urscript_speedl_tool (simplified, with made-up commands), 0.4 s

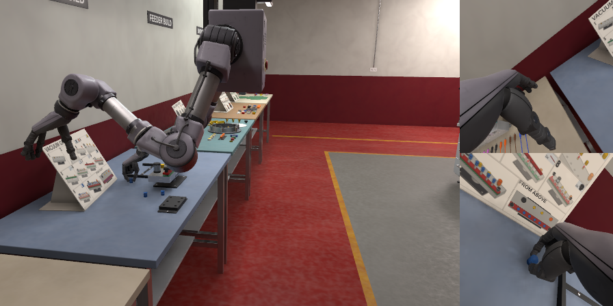R -489 596 1833, 0 100 1, -99 0 17, 4, tips 14 33 124, 22 60 125, 5 44 70, -11 40 62, -27 37 56. L -506 280 1074, 0 100 0, 99 0 -12, 96, tips 15 12 123, 26 -105 124, 5 -106 125, -16 -106 122, -40 -102 103. Base. Camera 615, 0 24 97, 100 -1 0

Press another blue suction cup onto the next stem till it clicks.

right: speedl(in_tool([-0.011, -0.065, -0.077, 0.00, 0.00, 0.00]), a=5)
right: rq_move(255)
right: set_thumb([0.000, 0.000, 0.000])
right: set_index([0.000, 0.000, 0.000])
right: set_middle([0.000, 0.000, -0.007])
right: set_ring([0.000, 0.000, -0.004])
right: set_little([0.000, 0.002, -0.004])
left: speedl(in_tool([0.000, 0.000, 0.000, 0.00, 0.00, 0.00]), a=5)
left: rq_move(0)
left: set_thumb([0.000, 0.000, 0.000])
left: set_index([0.000, 0.000, 0.000])
left: set_middle([0.000, 0.000, 0.000])
left: set_ring([0.000, 0.000, 0.000])
left: set_little([0.000, 0.000, 0.000])
set_base([0.000, 0.000, 0.000])
